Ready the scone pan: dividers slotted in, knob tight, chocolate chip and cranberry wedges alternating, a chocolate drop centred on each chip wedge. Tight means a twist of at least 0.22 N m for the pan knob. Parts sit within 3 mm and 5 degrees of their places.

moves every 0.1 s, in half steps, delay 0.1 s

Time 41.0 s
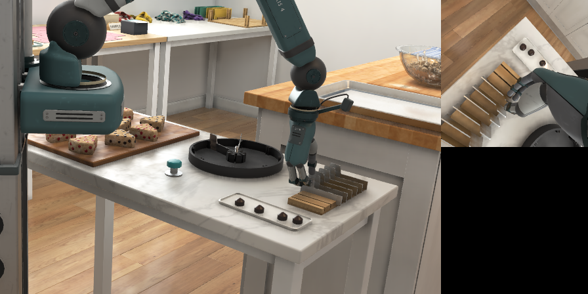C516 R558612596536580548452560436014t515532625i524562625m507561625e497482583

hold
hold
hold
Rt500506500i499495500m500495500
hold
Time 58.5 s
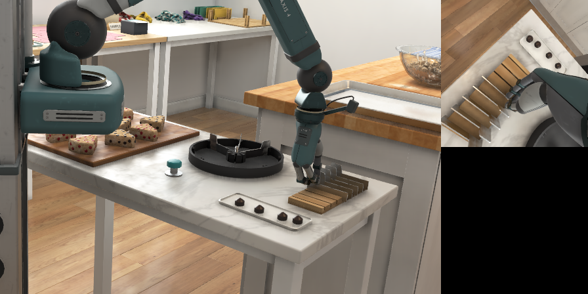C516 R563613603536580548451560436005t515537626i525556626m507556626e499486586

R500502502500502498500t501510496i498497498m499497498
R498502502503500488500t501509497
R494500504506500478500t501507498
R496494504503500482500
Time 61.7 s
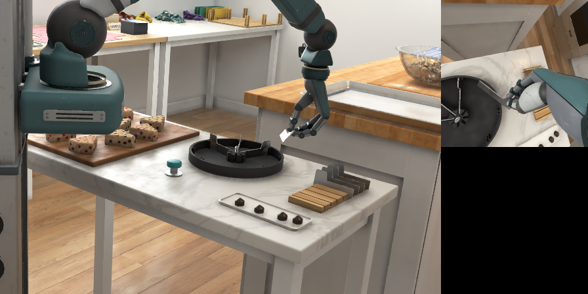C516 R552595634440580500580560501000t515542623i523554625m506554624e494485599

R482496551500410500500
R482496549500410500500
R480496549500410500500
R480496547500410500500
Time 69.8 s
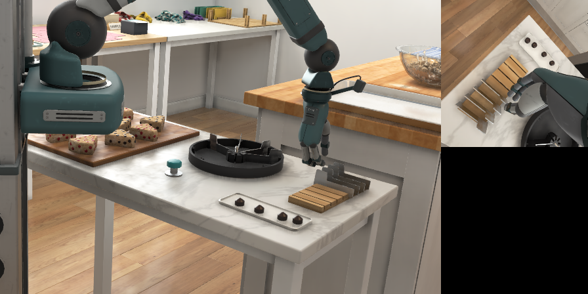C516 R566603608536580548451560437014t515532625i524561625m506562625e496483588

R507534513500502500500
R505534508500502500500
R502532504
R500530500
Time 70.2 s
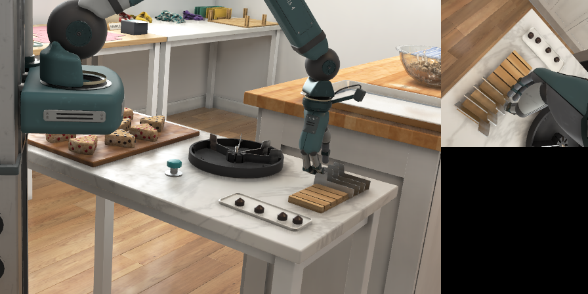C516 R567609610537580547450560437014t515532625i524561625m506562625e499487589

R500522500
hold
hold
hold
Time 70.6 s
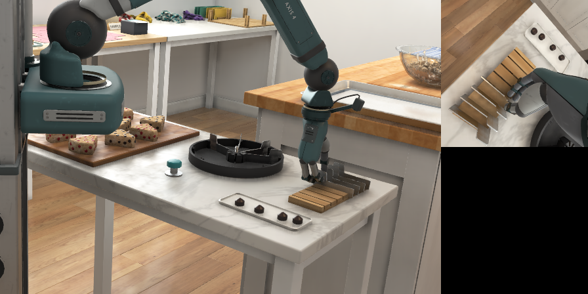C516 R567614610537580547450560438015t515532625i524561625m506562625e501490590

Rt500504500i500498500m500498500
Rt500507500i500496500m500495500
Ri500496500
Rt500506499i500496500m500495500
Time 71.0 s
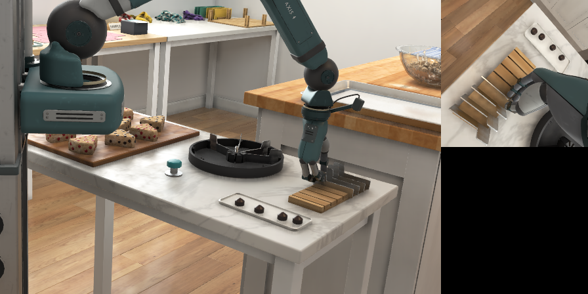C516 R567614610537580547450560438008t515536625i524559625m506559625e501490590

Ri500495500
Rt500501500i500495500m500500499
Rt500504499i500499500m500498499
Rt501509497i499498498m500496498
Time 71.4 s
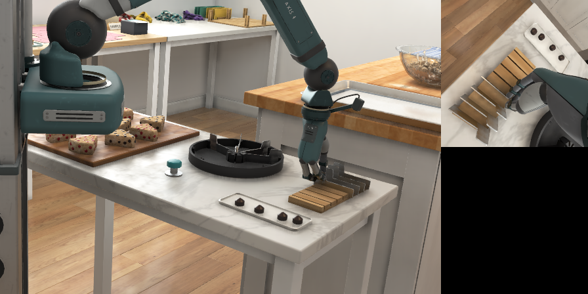C516 R567613610537580547450560438004t515537625i524556626m506557625e501490590

Rt501511496
R498500502503500490500t501509497
R496502504506500476500i499497499m500495498
R494496502506500478500t500505498
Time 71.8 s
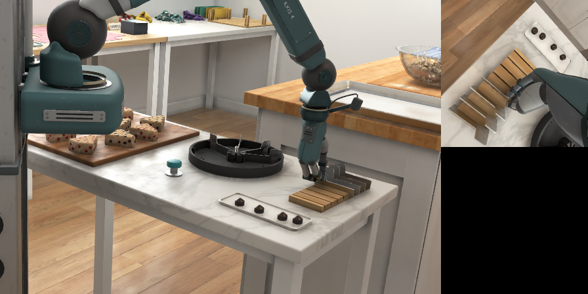C516 R567614610541578548453563438001t515541624i524557625m507557625e500489590

R496490500
R498488498
R498486498
R498488498500500498500
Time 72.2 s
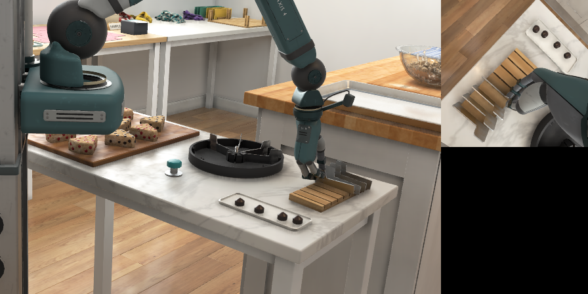C516 R567612610546574549457567439001t515540624i523556625m507556625e498486590

hold
Rt500505499m499498499
hold
hold
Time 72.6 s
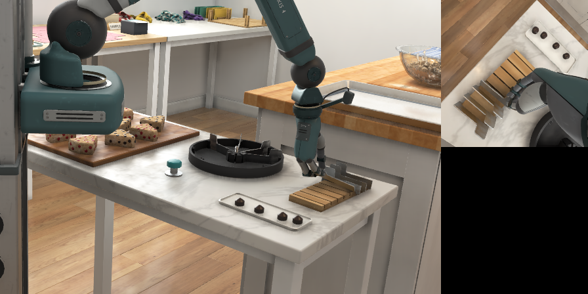C516 R567611610547573549458568440000t515541624i523556625m506554624e497485589

R496492498t501510496i499495498m500496498
R496484496500500502500t501516494i499492497m500493497
R496468494497500514500
R498454496494498524500t501515494i499491497
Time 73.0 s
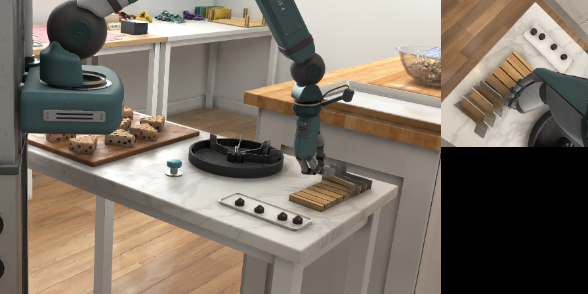C516 R566609609546574549457567439000t516542623i523556625m506554624e496484589

R496448502495482518500m499492496
R491454509497464508500
R485466515500444502500
R483478519500428500500
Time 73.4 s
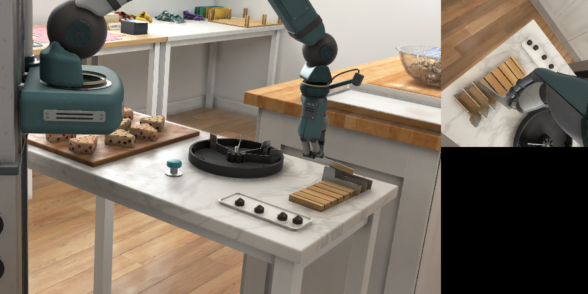C516 R564599610529580553461560430000t516542623i524555625m506554624e494480588

R480488523500418500500
R480492527500416500500
R480494529500414500500
R480494529500412500500
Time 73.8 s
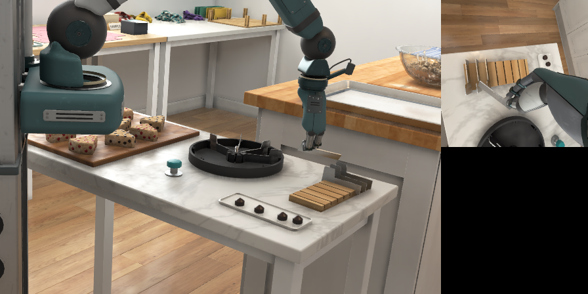C516 R559597615495580560506560420000t516542623i524555625m506554624e492479589

R480496529500412500500
R478496530500412500500
R478494530500414498500
R477494532500414498500
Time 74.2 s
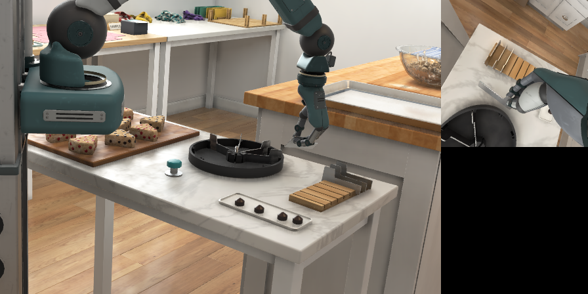C516 R553596621461580546551560439000t516542623i524555625m506554624e492479591

R477494532500412500500
R477494534500412500500
R475494534500412500500
R473494534500414500500
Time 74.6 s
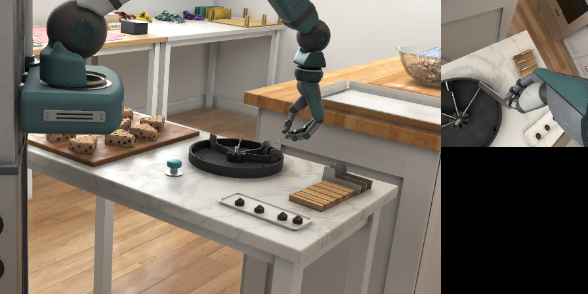C516 R547595627442580515578560480000t516542623i524555625m506554624e491479595

R471496534500414500500
R473498532500416500500
R476508526500426500500
R478520520500442500500
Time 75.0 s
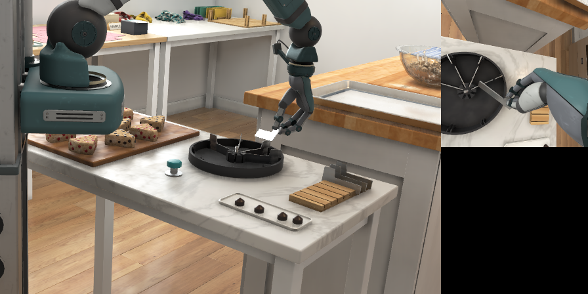C516 R542594632444580479575560528000t516542623i524555625m506554624e489480600

R485540513500462500500
R491552507500478500500
R498538504t500514494
R500516500
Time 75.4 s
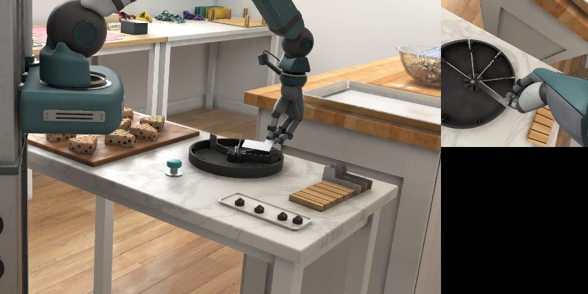C516 R539603634451580465565560546000t516542623i524555625m506554624e490483604

hold
R500500498500500500500
R500498500
R500500500
R498504502
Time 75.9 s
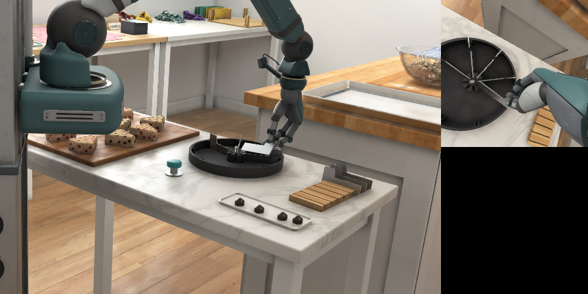C516 R540603634451580466566560546000t515542623i524555625m506554624e491484604

R496508502
R496514502
R498516500
R502518498500498500500
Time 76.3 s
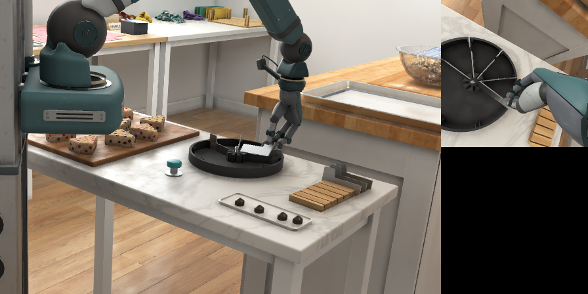C516 R539605634451580466566560546000t515542623i524555625m506554624e491485605

R502516498500494500500
R502516498500490500500
R500516498500490500500
R498512500500494500500
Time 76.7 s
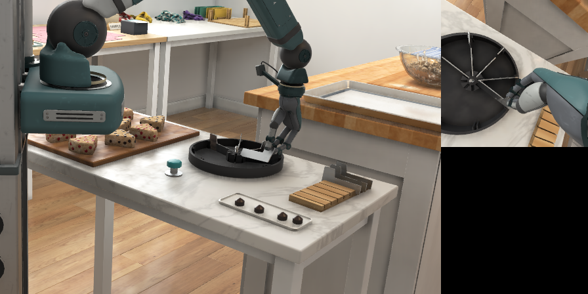C516 R539608634452580464564560548000t515542623i524554625m506554624e493487605

R496506502
R496504504
R496504504
R498506502500498500500
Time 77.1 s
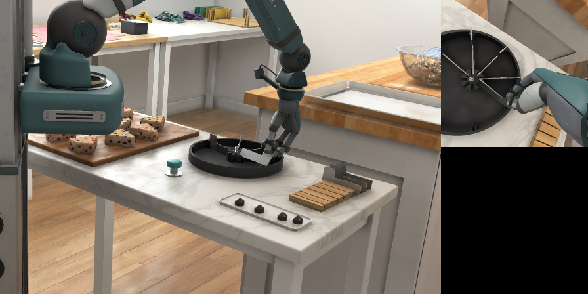C516 R539610634453580462562560550000t515542623i524554625m506554624e493488606

R498508500500496500500
R496506498500494500500
R494502494500494500500
R491498491
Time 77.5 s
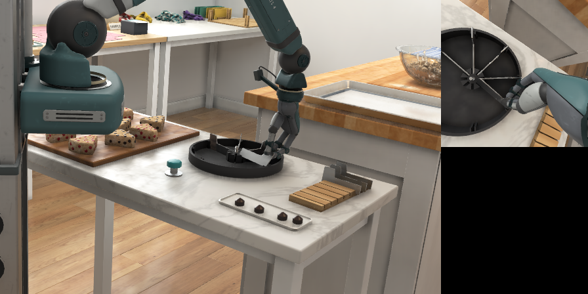C516 R539611634454580462561560551000t514541624i524553624m506553624e494489606

R489498489500496500500
R487498489
R489500489
R489506491
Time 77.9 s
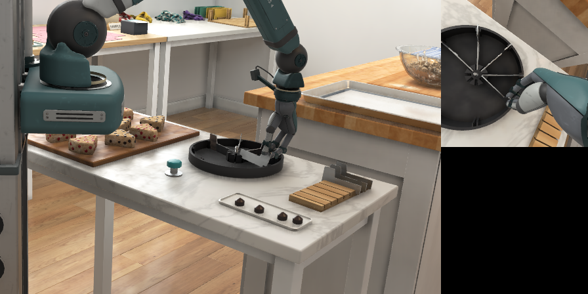C516 R537611632455580460560560553000t515540624i524554625m506554624e492486605

R489514491
R491518491
R491518491
hold
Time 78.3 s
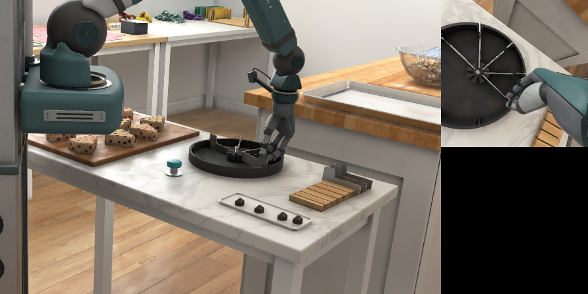C516 R536612631456581461561559553000t515539624i524553624m506554624e493487605

R492508493
hold
hold
R494502496t501510497i499497499m500496499
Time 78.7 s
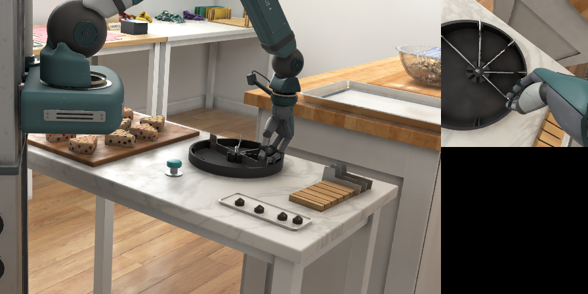C516 R536613631456581461561559553000t515538624i524553624m506554624e493487605

R496500498t500499500i500499500m500499500
R496492498t500498500i500502500m500502500
R498482498t500496500i500504500m500504500
R504460496500508502500t500497500i500505500m500505500
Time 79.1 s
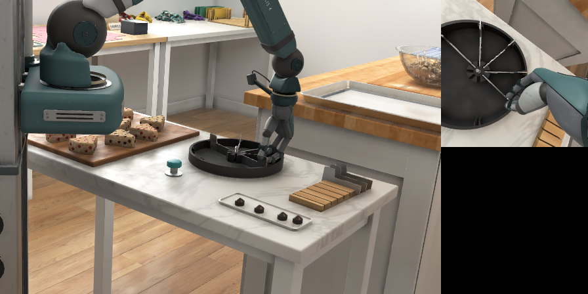C516 R535613631455580460560560553004t515536625i524554625m506555624e493487605

R510442495500520502500t500496500m500503500
R519444489500538500500m500503501
R525460486500556500500i500502501
R534478481500574500500m500502501
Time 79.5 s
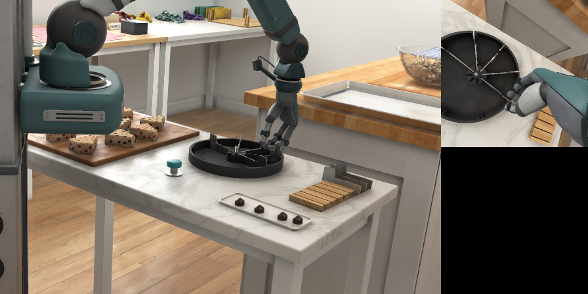C516 R537603630450580467567560544012t515532625i524559625m506559624e490482602

R538488477500584500500i500502501
R538494475500590500500i500501500
R536496475500592500500
R536496475500590500500
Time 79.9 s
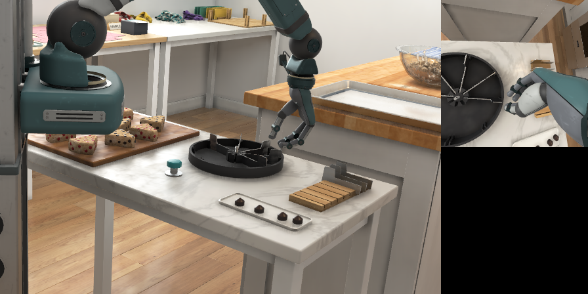C516 R544600627440580499580560501014t515532625i524561626m506561625e492481597

R534494475500590500500m500501500
R534494475500592500500
R532494476500592500500
R532496478500590500500
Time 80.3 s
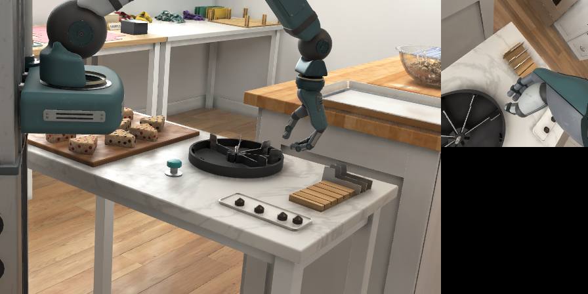C516 R551599623452580536564560452015t515532625i524561626m506561625e493481593

R532496478500590500500
R532494480500592500500
R532494480500592500500
R531494482500592500500
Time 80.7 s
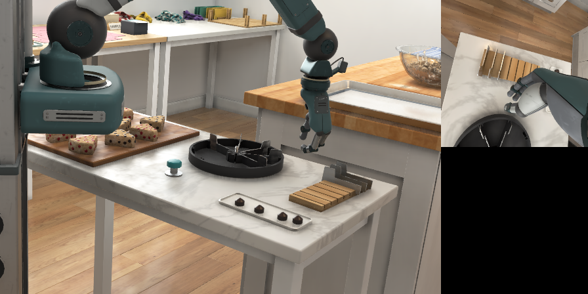C516 R559598619483580558522560423015t515532625i524561626m506562625e494481591

R529496484500590500500
R529500486500584500500
R527508488500576500500
R521526492500560500500
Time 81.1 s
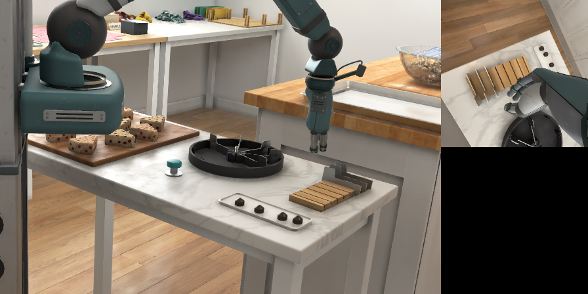C516 R567597616521580557473560425015t515532625i524561626m506562625e495482590

R514538495500540500500
R508528499500522500500
hold
R500500500
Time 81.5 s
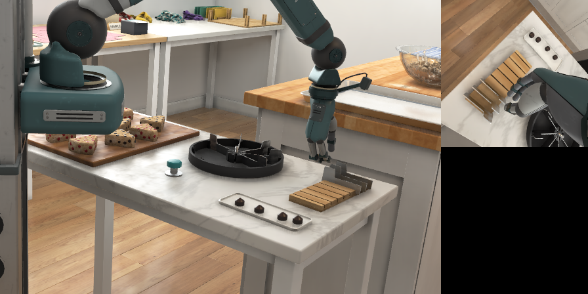C516 R571603614537580547450560437015t515532625i524561626m506562625e498486591

hold
R502504500
R506516506500502500500
R511528511
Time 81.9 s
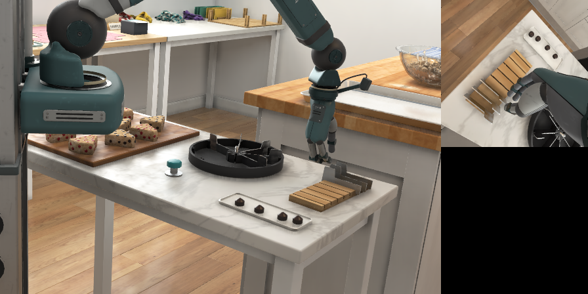C516 R571603615538580547450560438015t515532625i524561626m506562625e498487591

R511536511500504500500
R507534509
R502532504
R500528500
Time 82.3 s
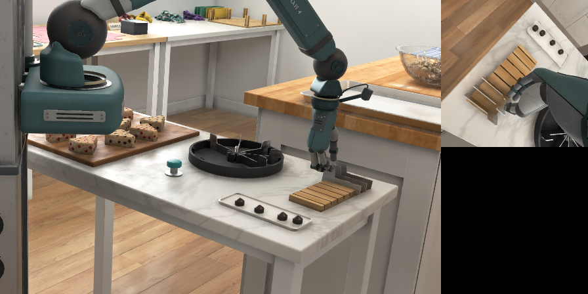C516 R573610616539580546448560439015t515532625i524561626m506562625e501492593

R500518500
hold
hold
hold
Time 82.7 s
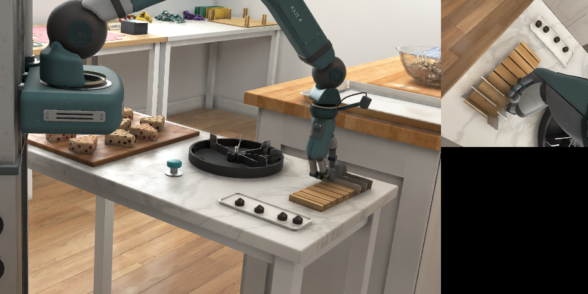C516 R573614617539580546448560439015t515532625i524561626m506562625e503494594

Rt500506500i500495500m500496500
hold
Rt500506500i500494500m500496500
Rt500506499i500494499m500495500
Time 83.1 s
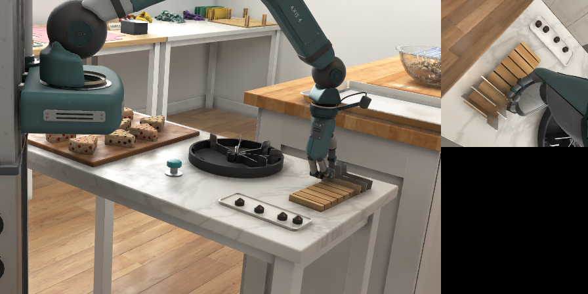C516 R573614617539580546448560439007t515536625i524558626m506558625e503494594

Rt500501499i500499499
Rm500495500
Rt501506498i499497499m500499499
Rt501510497i499495499m500497498
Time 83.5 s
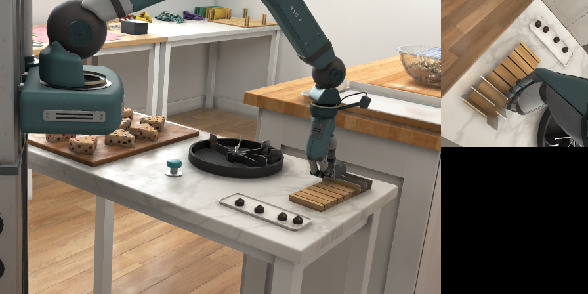C516 R573613617539580546448560439005t515536625i524556625m506556626e503494594

R502500500500500498500t501511497
R498502500505500486500
R496500502508500477500
R494496502506500480500i499495499
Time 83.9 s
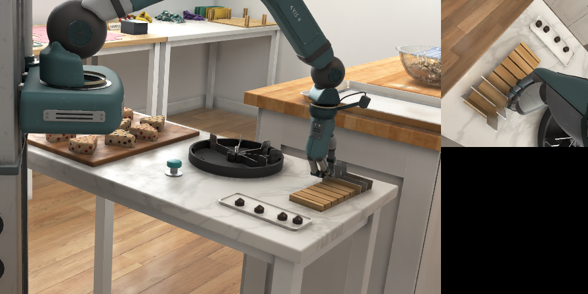C516 R573613617541578547450562440003t515538624i524555625m507557625e502493593

R498490502t500508498
R498488500
R498488498
R498492498t500506498i498494497
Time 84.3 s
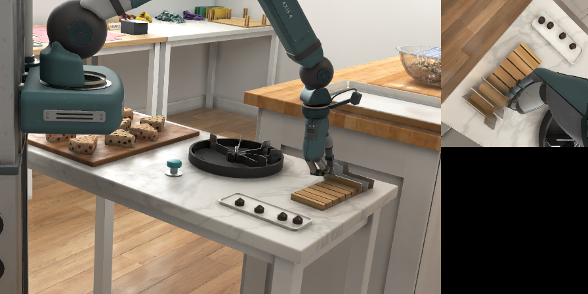C516 R573612617548573549456568441001t516540624i524555626m506555625e500489593

hold
hold
hold
R498492498t501508497i499494498m500496498
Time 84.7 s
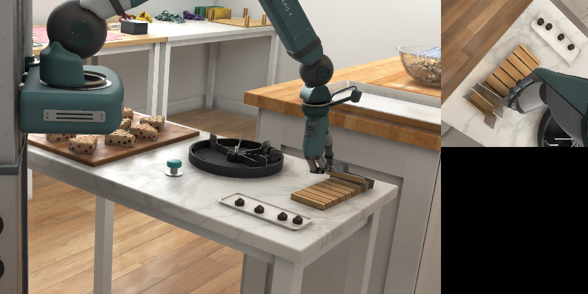C516 R572611617548573549456568441000t515540624i523554625m506555625e499489593

R496482496500500502500t501514495i498491497m499494497
R496468494495500512500t502517493i498490496m499492496
R496456496492498523500t502517493i498490496m499493497
R488450501492484519500
